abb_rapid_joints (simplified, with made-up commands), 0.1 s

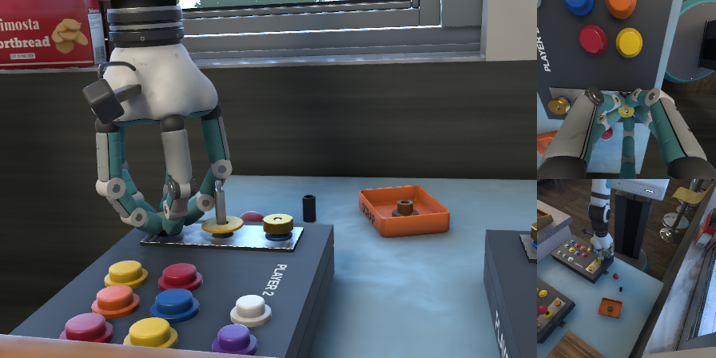R joints 0 40 117 0 23 -116, 515 2 869, 0 0 -100, -45 89 0, 19, tips 0 -17 143, 14 -9 143, 12 12 144, -7 16 143, -17 -3 143. Torso joints 765. Base. Camera 619 -515 1050, -2 96 -28, 100 1 -5
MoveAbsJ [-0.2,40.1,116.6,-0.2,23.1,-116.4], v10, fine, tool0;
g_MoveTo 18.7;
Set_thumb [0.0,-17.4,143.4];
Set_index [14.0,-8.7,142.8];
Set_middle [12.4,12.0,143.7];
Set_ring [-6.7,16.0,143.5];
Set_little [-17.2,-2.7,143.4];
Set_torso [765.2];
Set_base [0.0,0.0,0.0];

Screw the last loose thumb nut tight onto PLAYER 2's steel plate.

MoveAbsJ [-0.2,40.0,116.5,-0.2,23.3,-116.3], v20, fine, tool0;
g_MoveTo 3.8;
Set_thumb [0.0,-10.4,139.4];
Set_index [3.5,-1.2,135.8];
Set_middle [2.4,3.5,136.7];
Set_ring [-1.8,3.5,136.0];
Set_little [-3.7,-3.8,136.4];
Set_base [0.1,0.0,0.0];
